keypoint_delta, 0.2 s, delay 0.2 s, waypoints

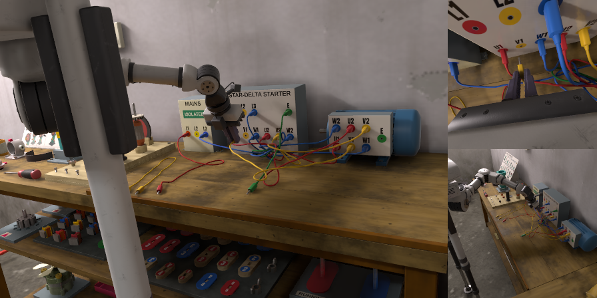R 3 271 1113, 25 87 43, 86 1 -51, 10. Base. Camera 343, -3 26 96, 99 11 0

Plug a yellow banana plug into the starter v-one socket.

R512497505508500496492500506 B500500500
